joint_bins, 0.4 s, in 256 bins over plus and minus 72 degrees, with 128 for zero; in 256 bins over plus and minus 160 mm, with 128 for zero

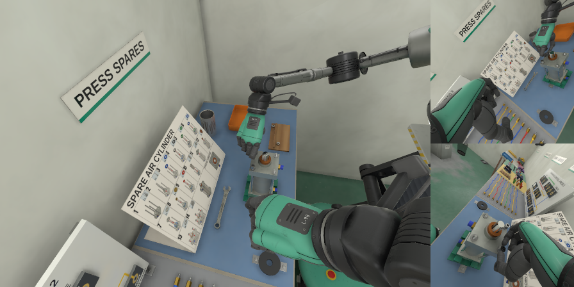R joints 56 21 -54 78 77 -73 -40, 513 7 183, -1 0 -100, 14 99 0, 6, tips 18 32 107, 18 62 108, 6 43 73, -10 40 65, -21 39 58. L joints 46 87 -30 118 91 -67 6, 439 322 362, 1 0 -100, -91 42 -1, 32, tips 16 -15 108, 16 -79 108, 6 -43 74, -10 -40 66, -21 -39 59. Torso joints 359. Base. Camera 475 452 729, 25 -63 -74, -96 -26 -10

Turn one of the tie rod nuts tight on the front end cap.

133 121 128 114 138 117 102 0 128 130 127 128 125 126 128 128 127 128 128 126 128 128 126 128 128 128 128 128 128 128 84 128 128 128 128 128 128 128 128 128 128 128 128 128 128 128 128 128 128 128
